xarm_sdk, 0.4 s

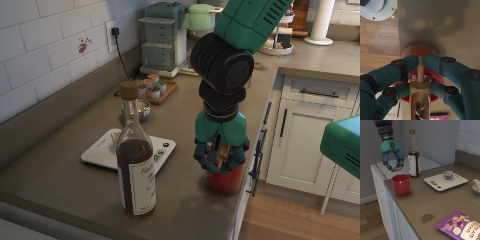R 221 380 1028, 23 -20 -95, 62 79 -2, 4, tips 19 -8 146, 18 11 146, -18 18 146, -18 -18 146. Camera -212 669 1419, 79 -36 -49, -41 -91 0
arm.set_servo_cartesian([221.1, 380.5, 1027.8, -178.7, 17.8, 142.4])
arm.set_gripper_position(24)
arm.move_thumb(18.6, -8.1, 146.1)
arm.move_index(18.4, 11.4, 146.2)
arm.move_middle(-18.4, 18.2, 145.6)
arm.move_ring(-18.4, -17.9, 145.5)

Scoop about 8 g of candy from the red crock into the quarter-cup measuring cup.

arm.set_servo_cartesian([221.9, 383.8, 1027.4, -179.0, 21.7, 139.9])
arm.set_gripper_position(0)
arm.move_thumb(18.4, -0.2, 142.4)
arm.move_index(18.4, -0.6, 141.2)
arm.move_middle(-18.4, 1.4, 138.9)
arm.move_ring(-18.4, -2.1, 139.1)
